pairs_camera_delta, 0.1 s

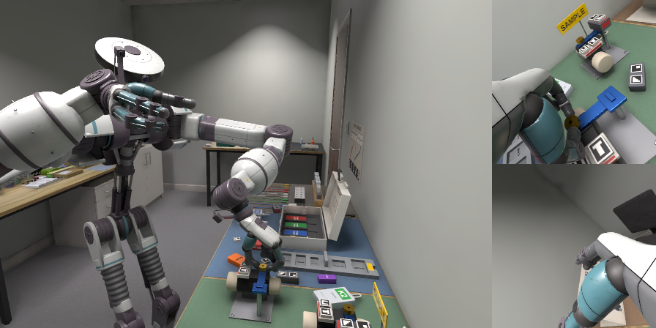R -137 -105 598, 97 21 -11, -18 34 -92, 119, tips 21 -14 152, 30 130 154, 6 130 155. L 54 321 947, 0 97 23, -94 -7 32, 9, tips 24 -37 132, 26 -76 135, 9 -56 79. Base. Camera 626, 0 -97 -22

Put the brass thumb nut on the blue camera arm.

R: position x=+1 y=+1 z=-1 rotation rx=+0.1 ry=+0.1 rz=+0.1 thumb thumb_x=+0 thumb_y=+0 thumb_z=+0 | L: position x=+0 y=+1 z=-2 rotation rx=-0.5 ry=+26.2 rz=+6.4 grip=-9 thumb thumb_x=+2 thumb_y=-8 thumb_z=-3 index index_x=+1 index_y=+8 index_z=-3 middle middle_x=+0 middle_y=+1 middle_z=+1 | base forward=+0 left=+0 turn_left=+0.0
